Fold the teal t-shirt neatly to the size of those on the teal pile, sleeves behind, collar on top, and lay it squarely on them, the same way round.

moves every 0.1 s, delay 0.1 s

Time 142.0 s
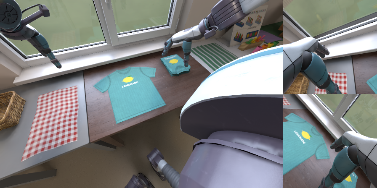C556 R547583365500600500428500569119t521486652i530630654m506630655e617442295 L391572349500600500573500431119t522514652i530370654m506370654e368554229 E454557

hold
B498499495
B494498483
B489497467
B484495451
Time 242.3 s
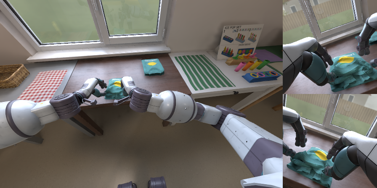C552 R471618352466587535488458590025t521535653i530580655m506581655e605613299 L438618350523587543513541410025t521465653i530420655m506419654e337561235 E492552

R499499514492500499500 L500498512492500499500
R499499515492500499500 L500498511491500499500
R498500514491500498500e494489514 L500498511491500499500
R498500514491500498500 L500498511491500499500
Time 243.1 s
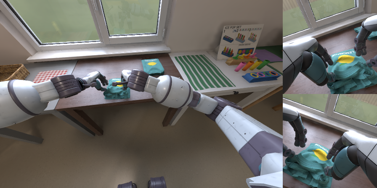C552 R470619362469594514486481597025t521535653i530580655m506581655e600606308 L438617358527594522513518403025t521465653i530420655m506419654e339557246 E492552

R500513507493500499500 L500510505495500499500
R500514503495500499500 L500512502496500499500e502499506
R500513501496500500500 L500512501
R500512500 L500511500499500500500
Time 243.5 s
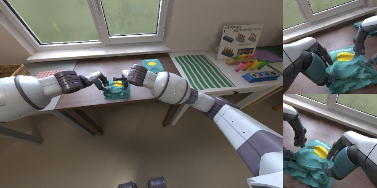C552 R470623364470595504486492599025t521535653i530580655m506581655e598606309 L438621359528595514514510401025t521465653i530420655m506419654e341557250 E492552

R500511500498501500500e500501498 L501510499
R499511499 L501510499
R499508500 L500509500
R500506500 L500506500
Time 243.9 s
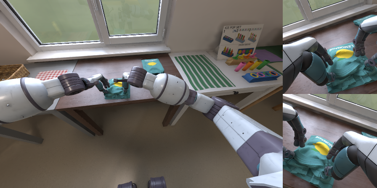C552 R469628364470595501487495599025t521535653i530580655m506581655e598607308 L439626359528595513514509401025t521465653i530420655m506419654e341558250 E492552

hold
hold
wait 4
Rt500503500i500497500m500497500 Lt500496500i500503500m500503500
Rt500505500i500495500m500495500 Lt500495500i500505500m500505500
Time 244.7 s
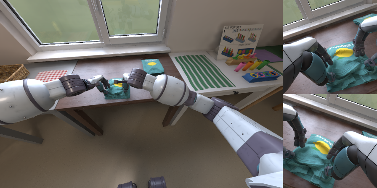C552 R469630364470595501487495599025t521535653i530580655m506581655e598608307 L439627359528595513514509401025t521465653i530420655m506419654e341559250 E492552

Ri500495500m500495500 Lt500495500i500505500m500505500
Rt500504500i500495500m500495500 Lt500495500i500505500m500505500
Rt500504500i500495500m500495500 Lt500496500i500505500m500505500
Ri500495500m500495500 Lt500496500i500505500m500505500
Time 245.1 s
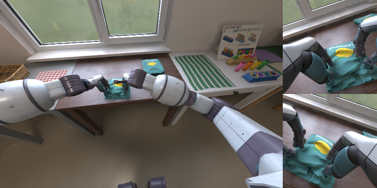C552 R469630364470595501487495599015t521540653i530575655m506575655e598608307 L439627359528595513514509401015t521459653i530425655m506424654e341559250 E492552

Rt500504500i500495500m500495500 Lt500495500i500506500m500505500
Rt500504500i500494500m500495500 Lt500495500i500506500m500505500
Rt500504500i500494500m500494500 Lt500495500i500506500m500505500
Rt500504500i500494500m500494500 Lt500495500i500506500m500505500
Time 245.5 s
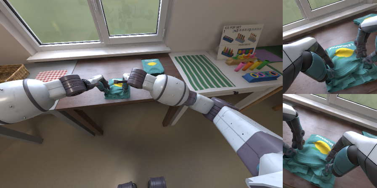C552 R469630364470595501487495599004t521545653i530569655m506569655e598608307 L439627359528595513514509401003t521454653i530432655m506431655e341559250 E492552

Rt500504500i500494499m500494499 Lt500495500i500507499m500505500
Rt500505500m500495500 Lt500494500m500505500
Rt500506500 Li500503499m500502500
Rt501507498i499493498m500499499 Lt501487496i499510497m500503498
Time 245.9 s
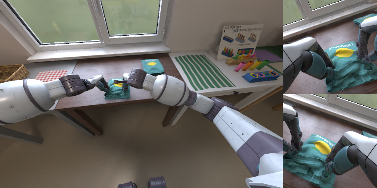C552 R469630364470595501487495599000t521546654i530565655m506562655e598608307 L439627359528595513514509401000t521451654i530437655m506437655e341559250 E492552

Rt502519494i499485495m500495497 Lt503476490i498517493m500507496
Rt503529488i498478491m501491495 Lt504468485i498522490m501510494
Rt504532486i498477489m501491495 Lt505469486m501509495
Ri497478490
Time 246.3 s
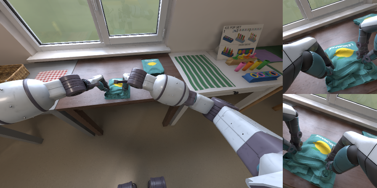C552 R469630364470595501487495599000t520550654i532563655m506558653e598608307 L439627359528595513514509401000t519447653i529437655m506439654e341559250 E492552

hold
Lm501508496
Rt506527488m501492496
Ri499478490
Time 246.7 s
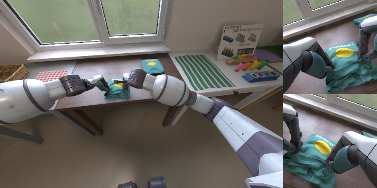C552 R469630364470595501487495599000t519552652i529563655m506559653e598608307 L439627359528595513514509401000t520447653i530437655m506439654e341559250 E492552

hold
hold
hold
R500499498502499500500 L500500498501500500500
R500498495504499500500 L500499496503500501500
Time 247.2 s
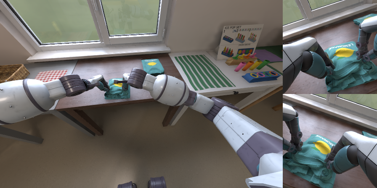C552 R469630364470595501487495599000t520552653i532562655m507558653e598608307 L439627359528595513514509401000t520447653i530437655m506439654e341559250 E492552

R501498493505500501500 L500499495505500501500
R501498493506500501500 L501499494506500501500
R501499493507500501500 L501499494506500501500
R501498493507500501500 L500499494507500501500
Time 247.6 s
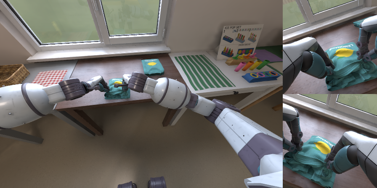C552 R470629362469595508486487598000t520552653i532562655m507558653e600609305 L439627358527594519513516402000t520447653i530437655m506439654e341560248 E492552

R501499492507500501500 L500500494507500501500
R501499491508500501500e507504493 L500500493508500501500
R501500491509500501500 L501500493508500501500
R501499492509500501500 L501500492508500501500
